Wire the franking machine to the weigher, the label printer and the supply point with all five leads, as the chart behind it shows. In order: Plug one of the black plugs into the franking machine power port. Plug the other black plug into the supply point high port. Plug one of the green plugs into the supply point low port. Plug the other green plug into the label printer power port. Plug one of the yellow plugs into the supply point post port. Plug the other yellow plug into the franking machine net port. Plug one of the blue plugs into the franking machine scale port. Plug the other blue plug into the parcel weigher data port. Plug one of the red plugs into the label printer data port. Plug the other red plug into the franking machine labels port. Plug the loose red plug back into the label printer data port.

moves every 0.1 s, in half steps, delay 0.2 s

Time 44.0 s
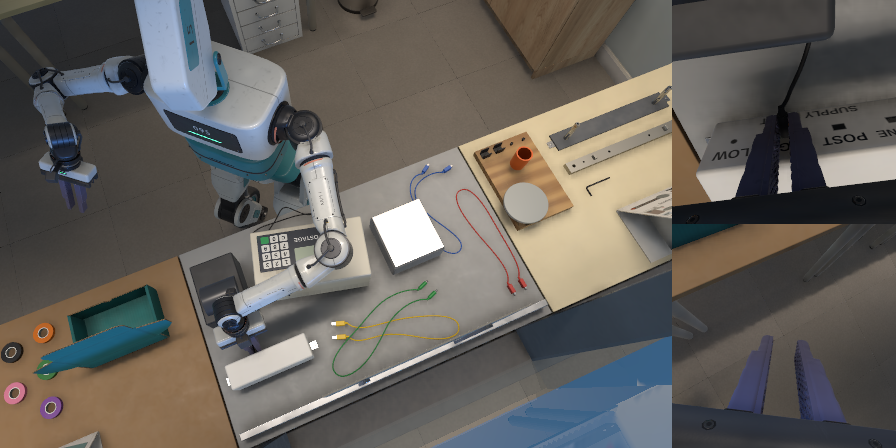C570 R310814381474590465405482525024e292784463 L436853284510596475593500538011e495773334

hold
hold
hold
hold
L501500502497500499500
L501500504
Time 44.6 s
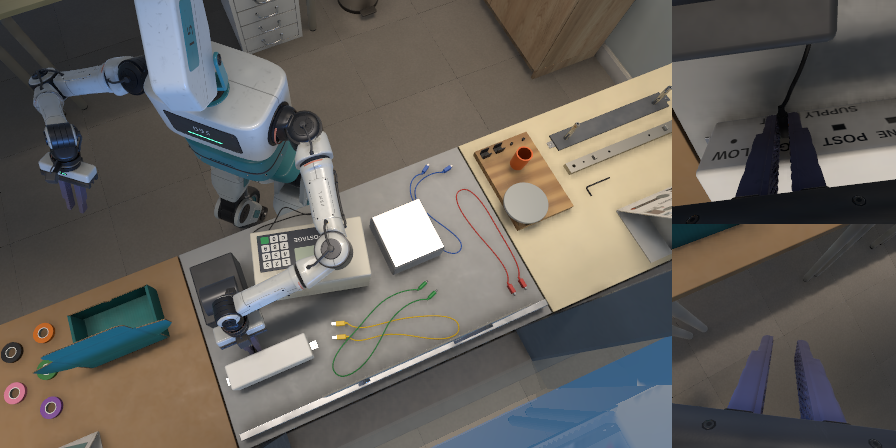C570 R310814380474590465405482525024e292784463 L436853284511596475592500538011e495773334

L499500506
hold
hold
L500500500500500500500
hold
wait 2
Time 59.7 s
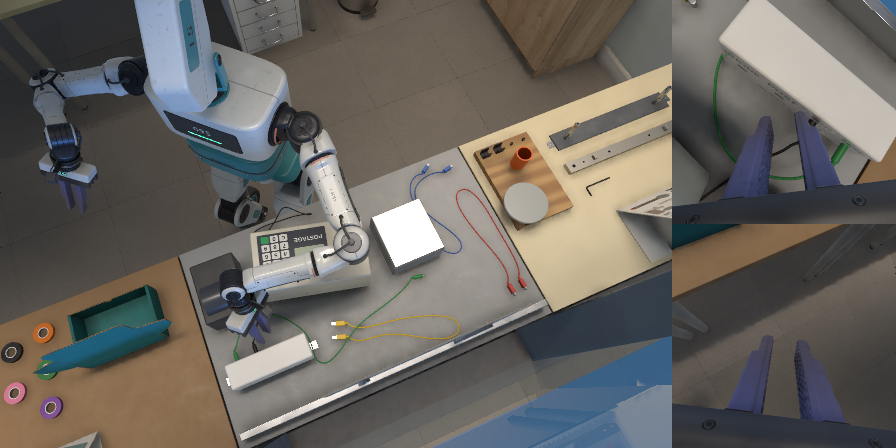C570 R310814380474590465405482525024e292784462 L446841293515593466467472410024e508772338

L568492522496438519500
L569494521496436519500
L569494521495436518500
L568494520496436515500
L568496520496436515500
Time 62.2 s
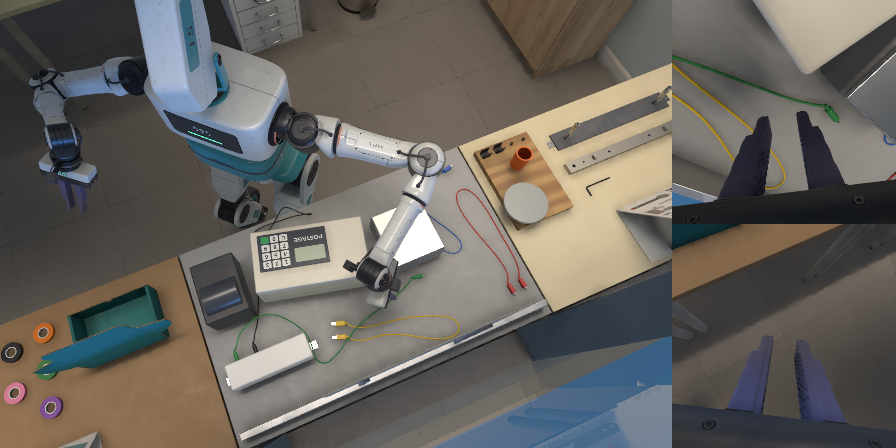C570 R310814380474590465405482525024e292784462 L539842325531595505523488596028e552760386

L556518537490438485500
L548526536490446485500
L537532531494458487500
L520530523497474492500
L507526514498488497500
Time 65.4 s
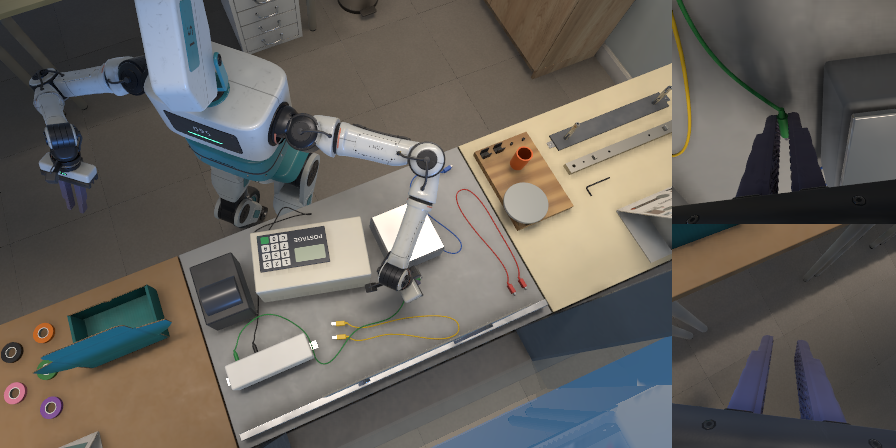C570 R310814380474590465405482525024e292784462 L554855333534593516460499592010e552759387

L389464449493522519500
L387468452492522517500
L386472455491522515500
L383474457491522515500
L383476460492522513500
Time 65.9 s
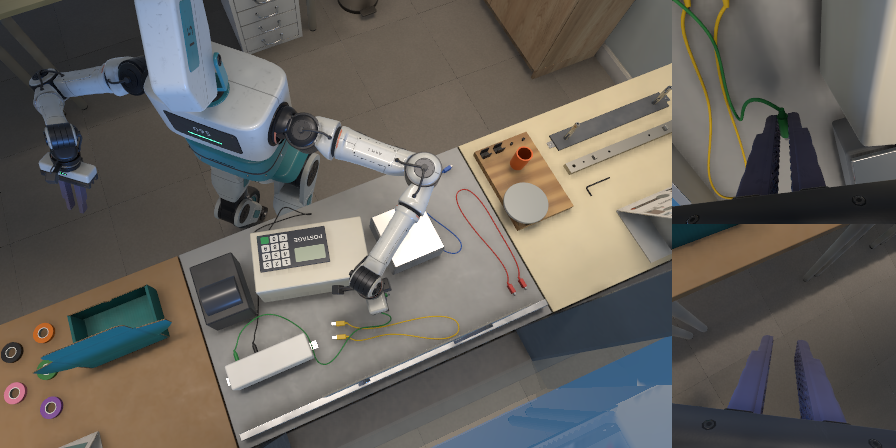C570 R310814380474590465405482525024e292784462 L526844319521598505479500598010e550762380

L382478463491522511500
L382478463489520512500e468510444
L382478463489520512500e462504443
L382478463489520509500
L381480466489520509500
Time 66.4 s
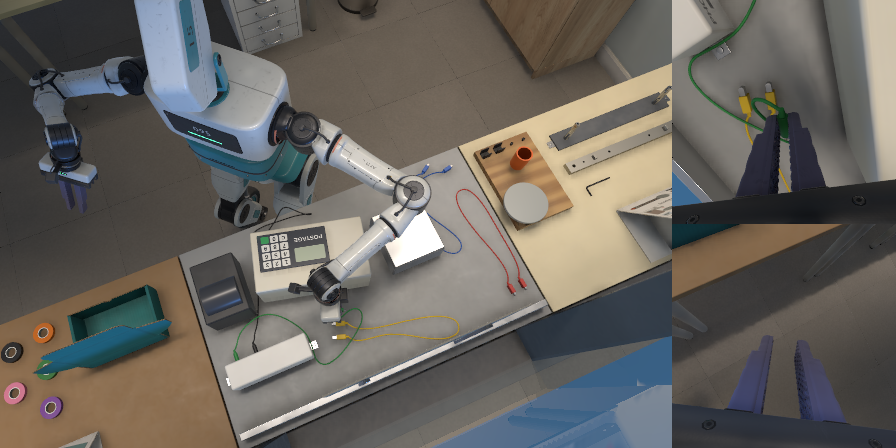C570 R310814380474590465405482525024e292784462 L493837308510599493499508600010e542766366

L381480466489520509500
L383478465489520509500
L383478465490520507500
L380478464490520507500
L380480467488520508500
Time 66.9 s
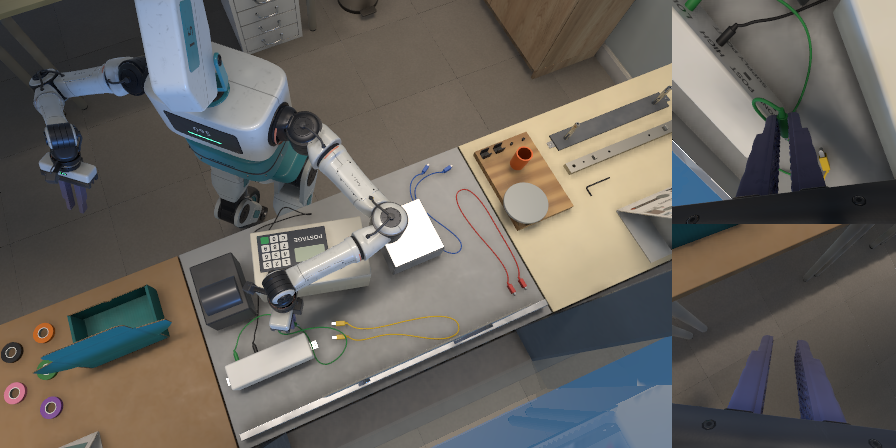C570 R310814380474590465405482525024e292784462 L461832299500598483517517597010e528768350

L381480468488520508500
L380480471489520509500
L378480475489520509500
L377480485487522509500e424494476
L377482500485524510500e427492481
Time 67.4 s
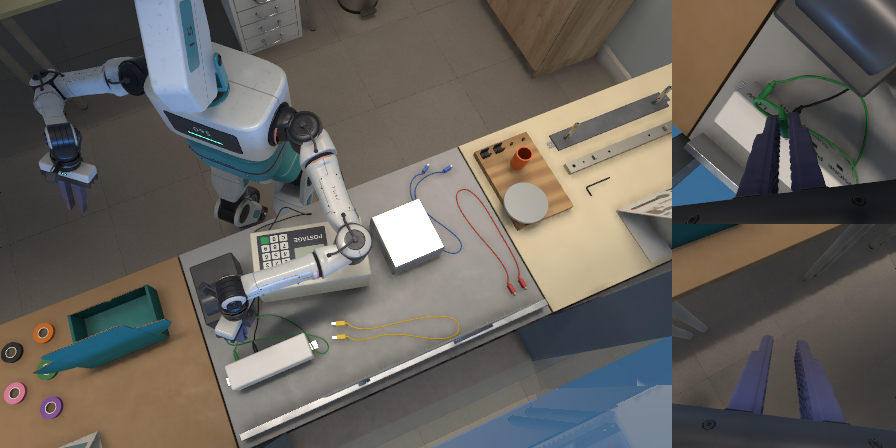C570 R310814380474590465405482525024e292784462 L428826290490596475533527590010e506769337

L382486525486526512500
L393492552489528512500
L413504579489530509500
L430516597490530507500
L434526599492528503500
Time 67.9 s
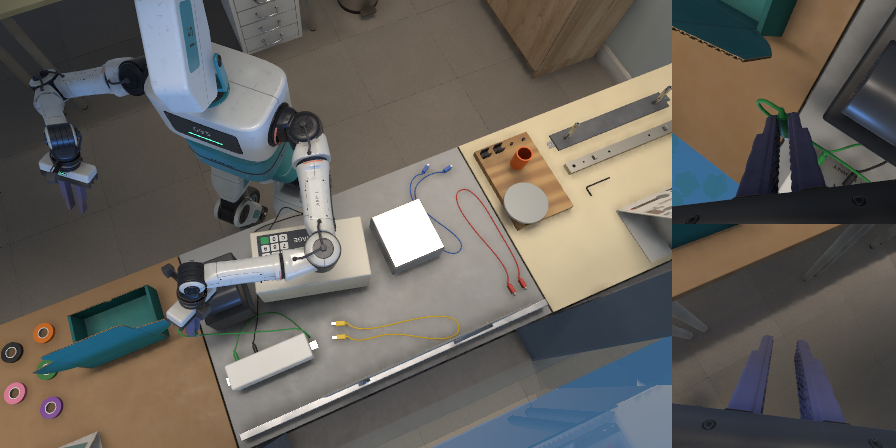C570 R310814380474590465405482525024e292785462 L396823296474591468551541576010e488769332

L431536591497526499500
L435536572498524497500e445510500
L443532552499518496500
L459522532501512497500
L474516522500508500500
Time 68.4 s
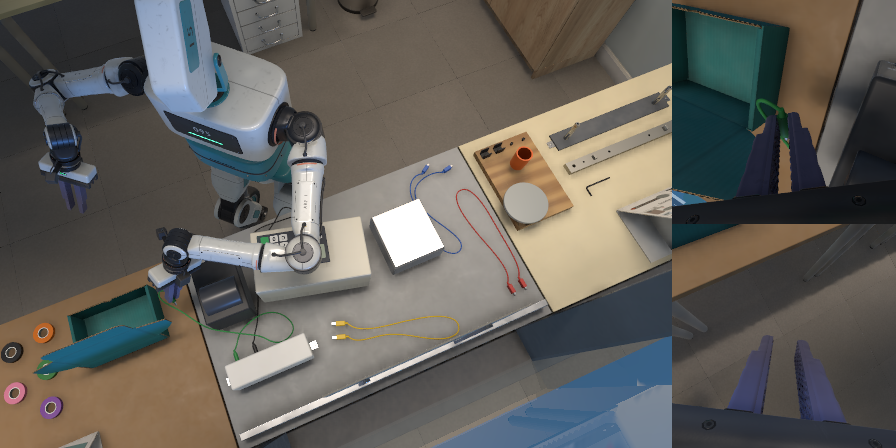C570 R310814380474590465405482525024e292785462 L378831319467589470567545559010e477774332

L488506510
L497500502500502500500
hold
hold
L500500500 B499500500
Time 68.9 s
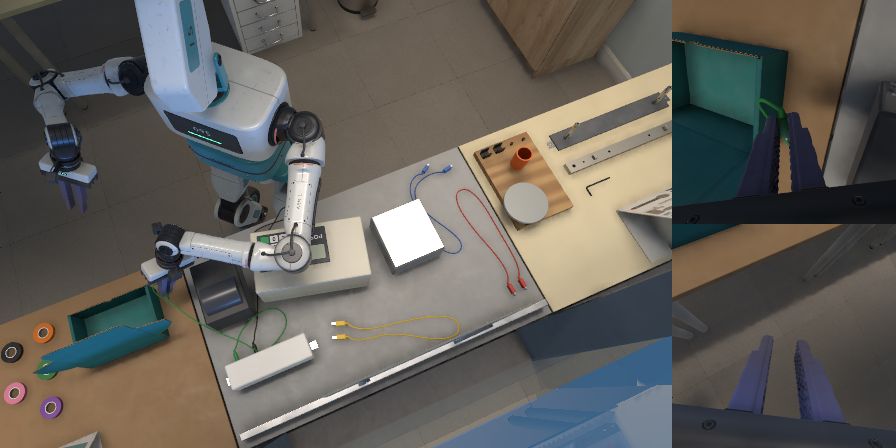C570 R310814380474590465405482525024e292784462 L373833323466590472571544555010e470775332

B492500500
B482500500
B477500500
B484500500
hold
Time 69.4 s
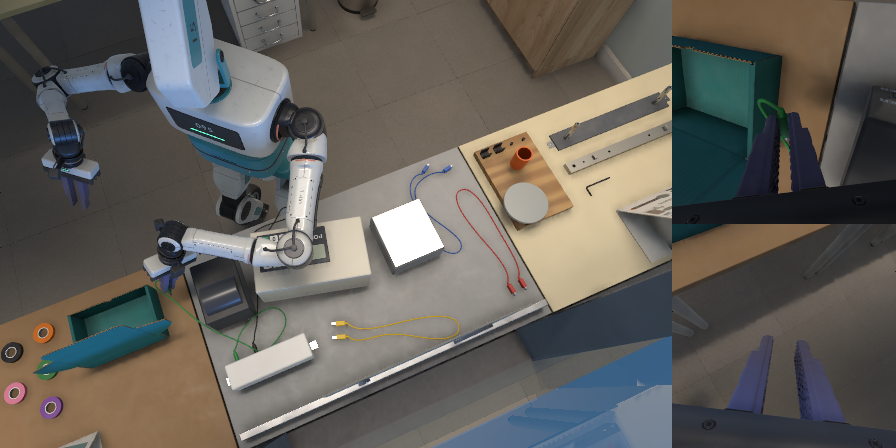C570 R312814385474590465405482525024e293784466 L375834328466590472571544555010e472775336

hold
hold
hold
hold
hold
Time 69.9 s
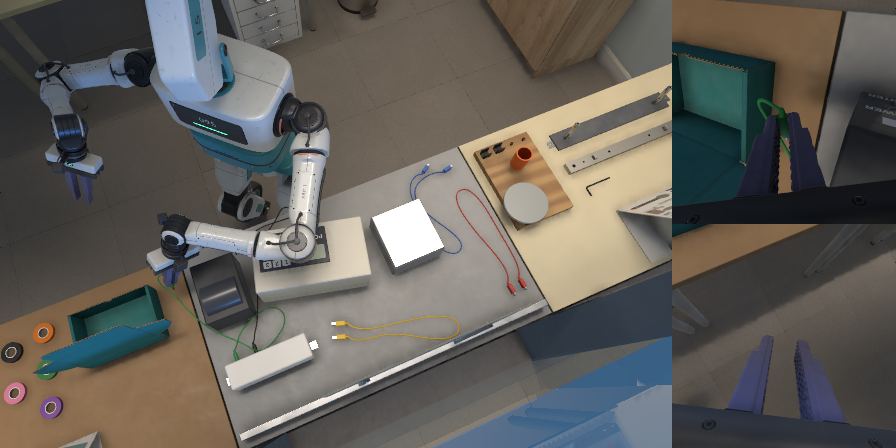C570 R313814387474590465405482525024e295784469 L376834330466590472571544555010e473775339

L497500514498502494500
L495502532496504486500
L495508551493508476500
L504516564491510468500
L520526571490512463500
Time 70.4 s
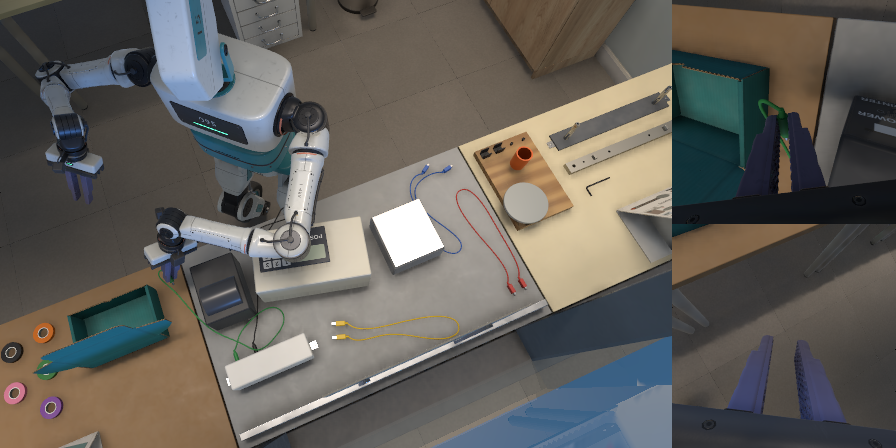C570 R313814387474590465405482525024e295784469 L375834335472591471575540553010e470774340

L539536570490514459500
L559544557489514454500
L570546537491512453500
L560548518493508464500
L539546505496504479500
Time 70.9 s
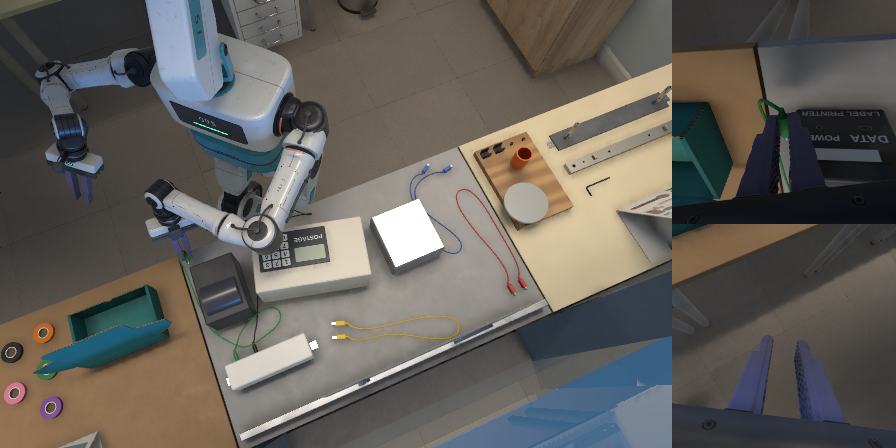C570 R313814387474590465405482525024e295784469 L385843352503593463591512540010e452773344

L519538500499502491500
L508526497501500497500
L502514499
L500504500500500500500
hold
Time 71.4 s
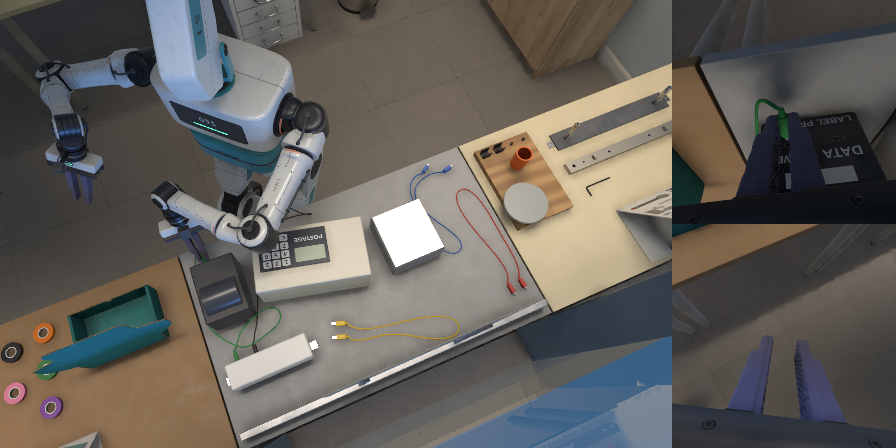C570 R313814387474590465405482525024e295784469 L393853353516591461593500537010e448777347

hold
L501500497
L502498492
L502498489
L504498488
L505500489
L503500491498502501500
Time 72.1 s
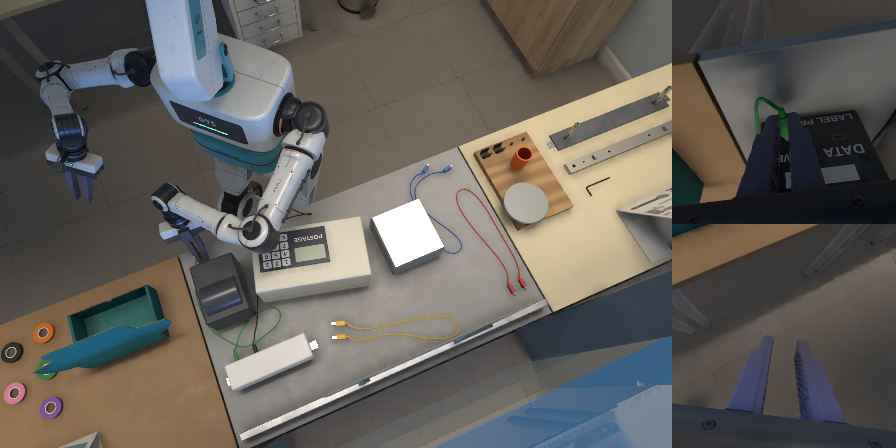C570 R313814387474590465405482525024e295784469 L393853351516591461593500537010e449777346

L503500491
L505500489500500500500
L505500489
L504500485
L505500482
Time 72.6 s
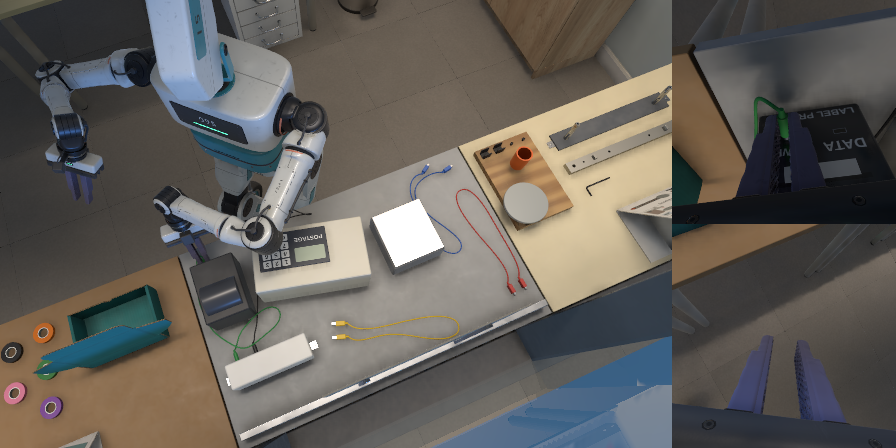C570 R313814387474590465405482525024e295784469 L394853349515591460593500536010e451776345

L506500479
L508500476
L508500473
L511500469
L510500472
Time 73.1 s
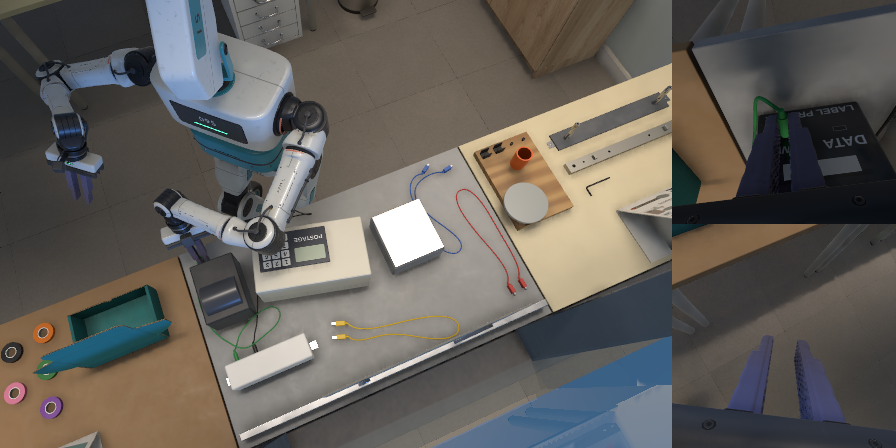C570 R313814388474590465405482525024e295784469 L395853348515591462593500536010e453776344

L500500500500500500500
hold
hold
hold
L501500497
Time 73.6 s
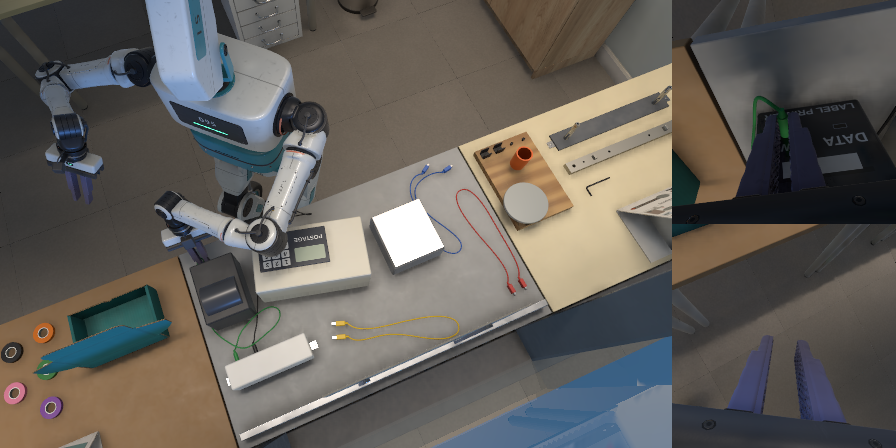C570 R313814387474590465405482525024e295784469 L395853347514592463593500536010e453776344

hold
hold
L499500503
L499500506
L497500507
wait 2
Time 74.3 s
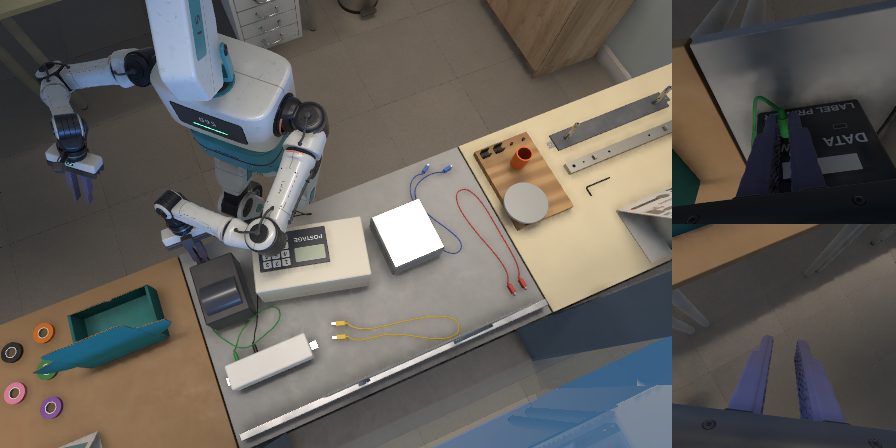C570 R313814387474590465405482525024e295784469 L395853347514591462593500536010e453776344

L500500500500500500500
hold
hold
hold
L500500500500500500514
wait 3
L499492506501500502500
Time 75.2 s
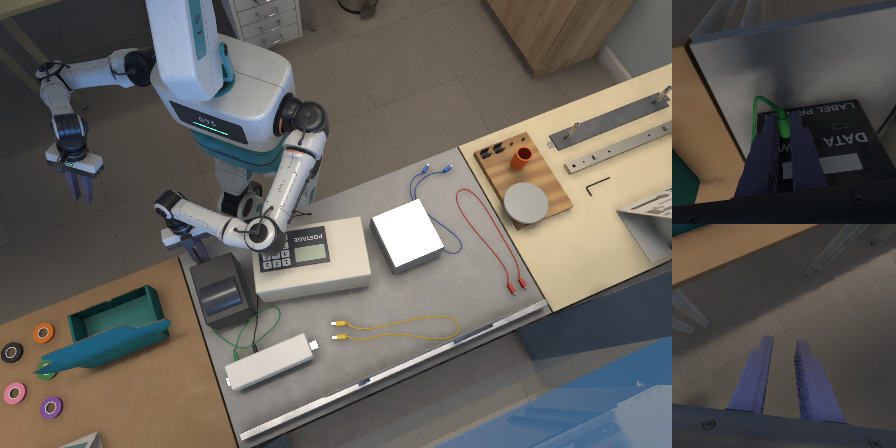C570 R313814387474590465405482525024e295784469 L395853347515591462593500536023e453776345

L498476516502500503500
L500454522502496506500
L507430522502492511500
L523412516501488516500
L540404507502484521500e567442475
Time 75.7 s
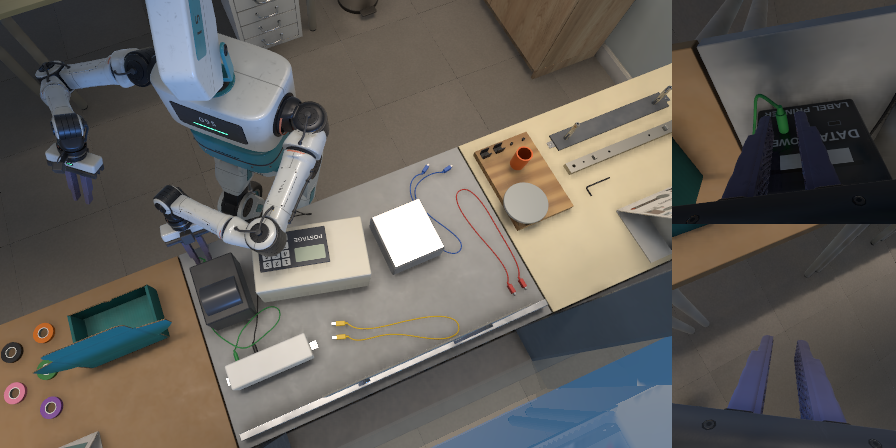C570 R313814387474590465405482525024e295784469 L395846351512592463593503538024e455772343

Re500500500 L557406491502480525500e592432475
L572418474503476527500e618448482
L585436458504474524496
L592452447504474521500
L595466440505474518500
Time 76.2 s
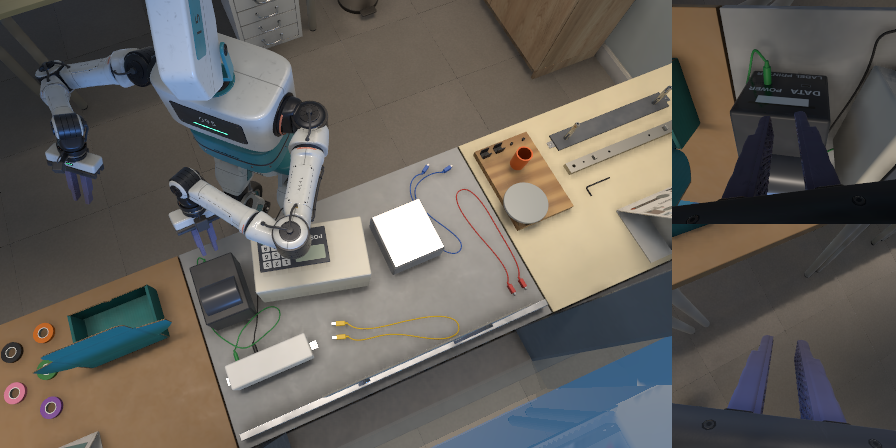C570 R313814387474590465405482525024e295784469 L407823350498594465583521551024e475761338

L598476438505474518500
L600486437504474517500
L602494437503474515500
L602500437503474515500e619506575
L601506438503474515500
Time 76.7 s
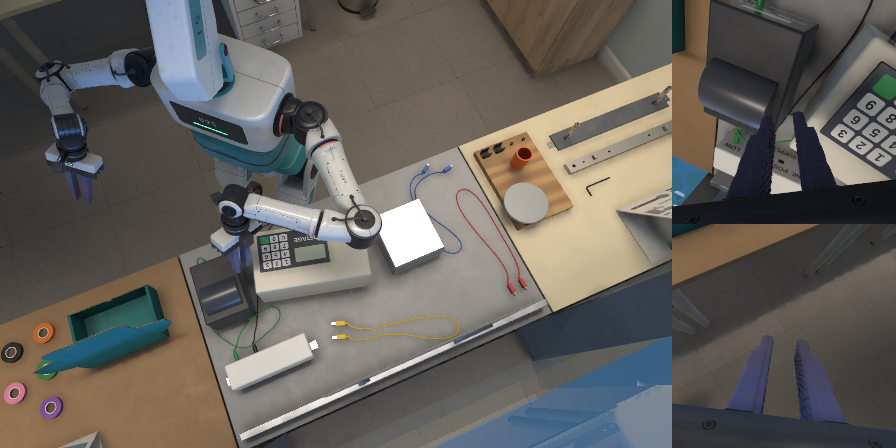C570 R313814387474590465405482525024e295785469 L433814334488594467563533570020e515761346

L602516440503474515500
L601524443504474517500
L599530444505474518500
L596538446504474521500
L591550449505474523500
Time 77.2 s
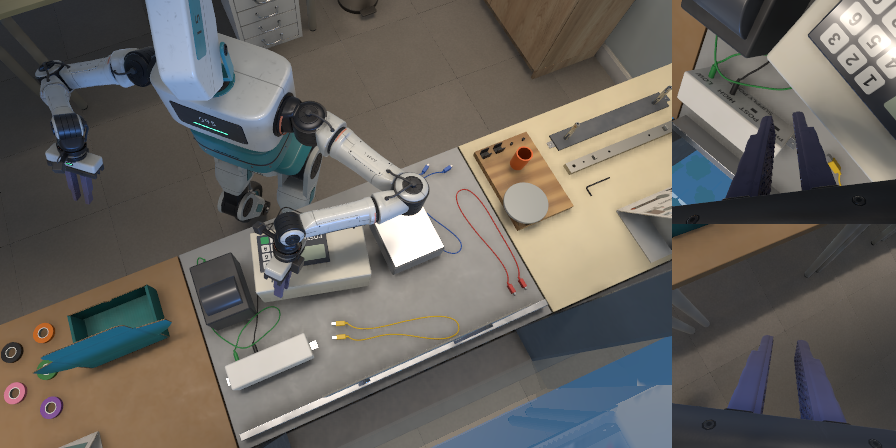C570 R313814387474590465405482525024e295784470 L461817318482593467539538584020e542764369

L586560453507476522500
L581570456508476523500
L574580460508478526500
L563582465507480524500
L547574474507486517500
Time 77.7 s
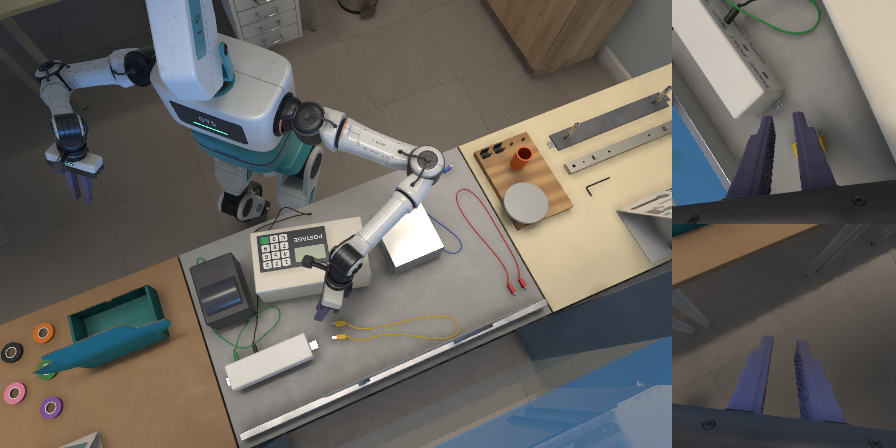C570 R313814387474590465405482525024e295784469 L486832304470590467510537593020e552763385

L529562486505490511500
L514546493502494506500
L505528497499498503500
L502514499
hold
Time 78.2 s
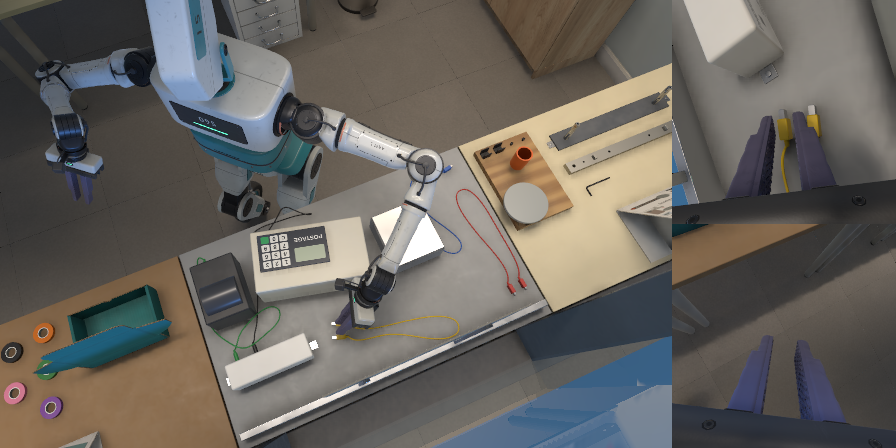C570 R313814387474590465405482525024e295784469 L497850298460586468493532594020e551764384

hold
L502496499
L503494498
L503496498
hold
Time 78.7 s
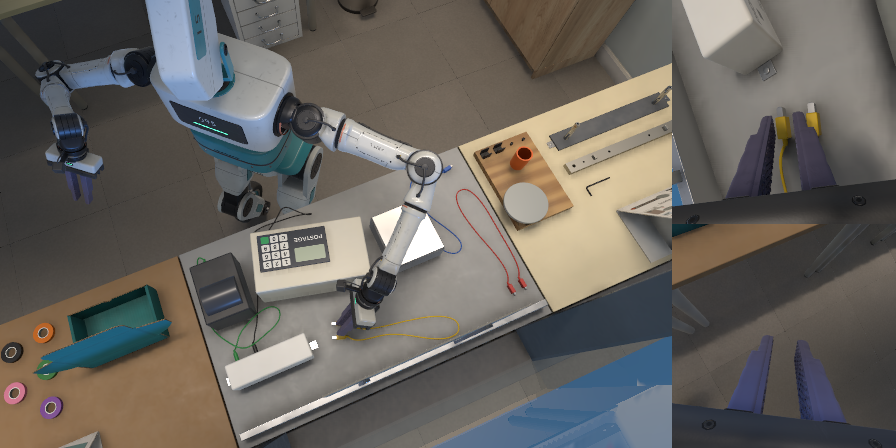C570 R313814387474590465405482525024e295784469 L498852298460586467493532594020e551764384

hold
hold
L501514497
L501528494
L501532494
L501528494
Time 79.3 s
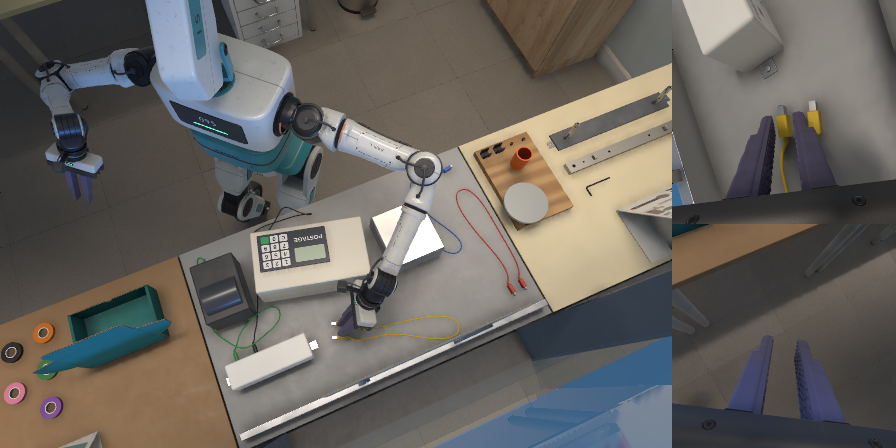C570 R313814387474590465405482525024e295784469 L498853297460586467493532594020e551765383

L501520497
L500512500
L500510500
L501508497
L501504494
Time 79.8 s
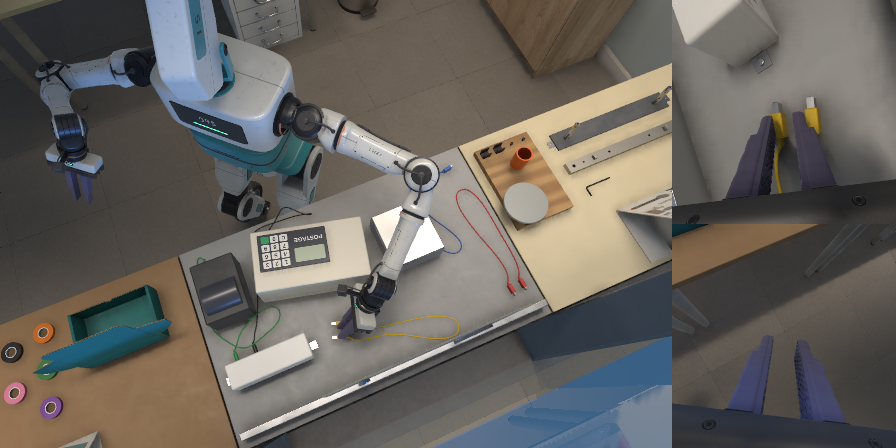C570 R313814387474590465405482525024e295784469 L498859296460586467493532594020e550766380

L499500488
L502502484
L502504484
L500506486
L501506487
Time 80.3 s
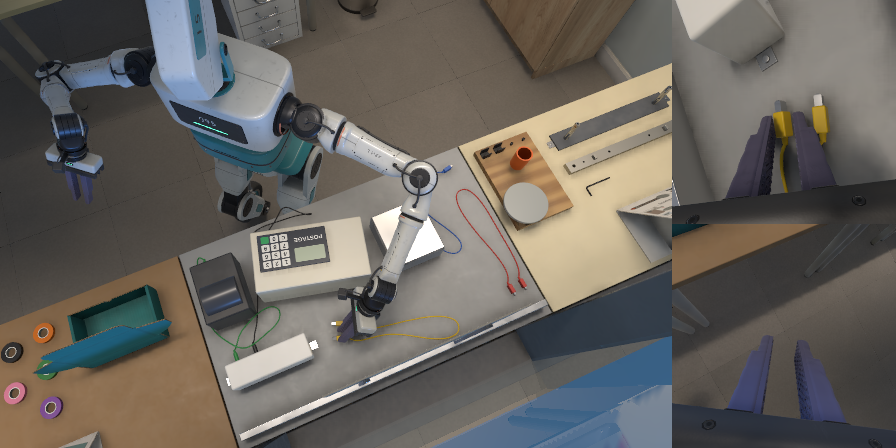C570 R313814387474590465405482525024e295784469 L499860294460586467493533594020e549767379

L501502487
L503500486500500500497
L501500490500500500490
hold
L500498500500500500505
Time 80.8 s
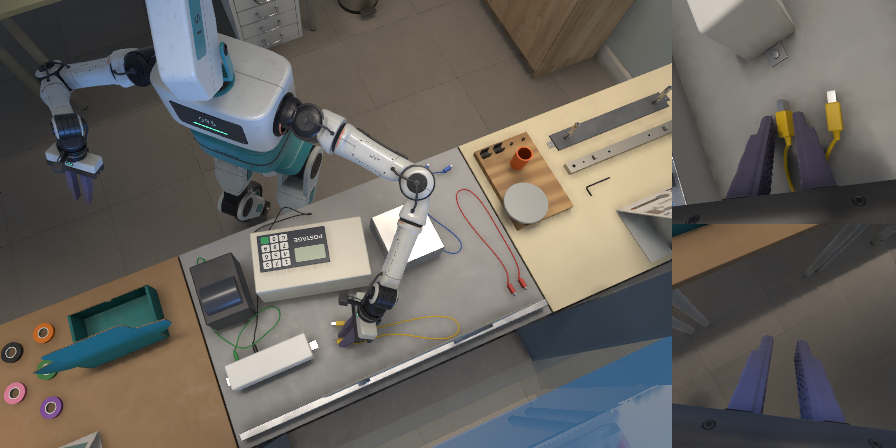C570 R313814387474590465405482525024e295784469 L499860290460586468493532594015e547769376

hold
hold
L502502499502498499497
L501508494512498499500
L502510492523500502500e474508460
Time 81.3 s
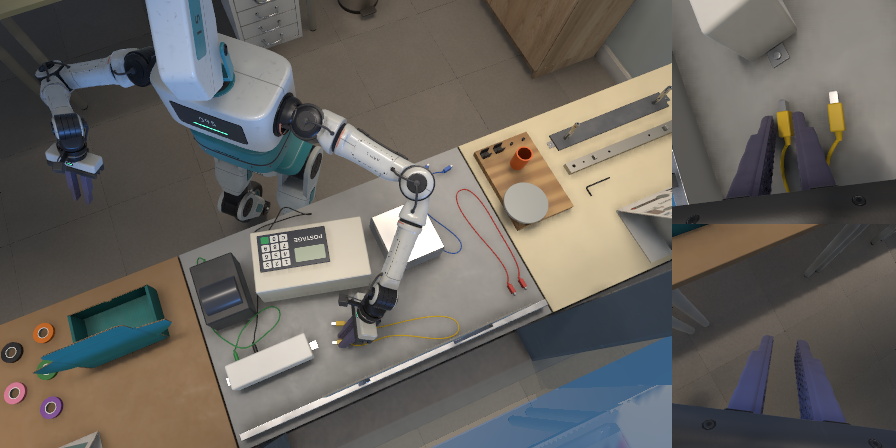C570 R313814387474590465405482525024e295784469 L499860290460586468492532595020e547769376

L500510493528500503500
L499506496528500503500
L500510500530500502500
L500508500527500501500
L499504498516500502500
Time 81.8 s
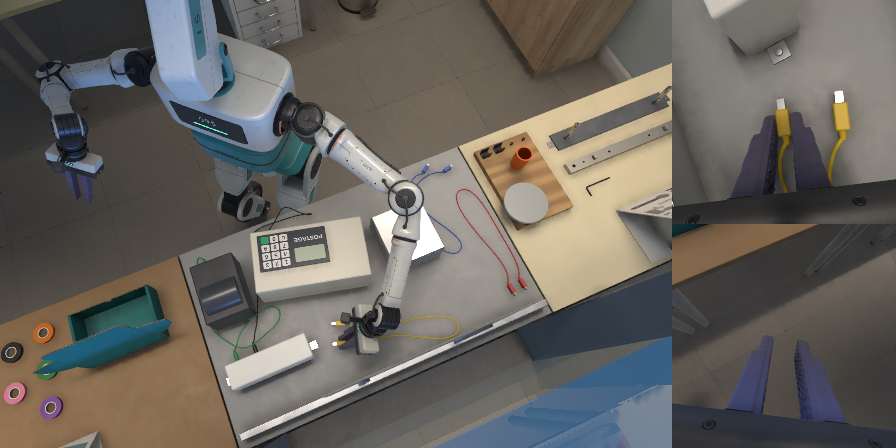C570 R313814387474590465405482525024e295784469 L499862289458590488492510599015e540771367

L499500498504500499500
hold
L498500501500500500485
L500502500500500500500
hold
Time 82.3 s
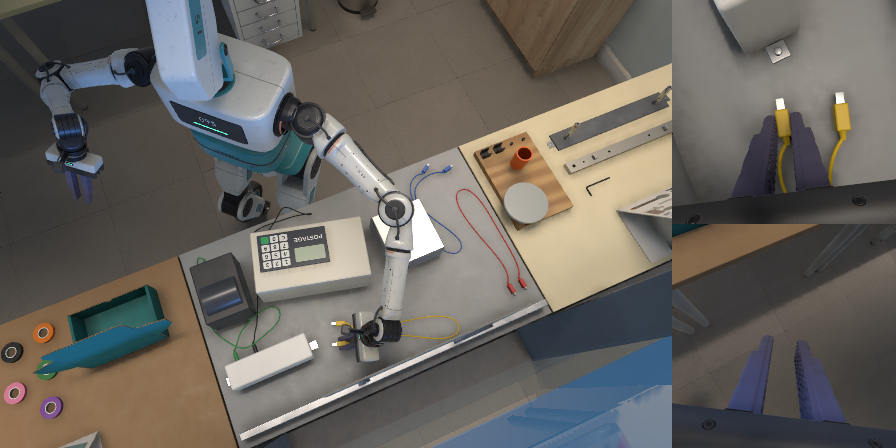C570 R313814387474590465405482525024e295784469 L499863289458591497492500600015e534774360

L500500500
hold
hold
L500500500500500500513
hold
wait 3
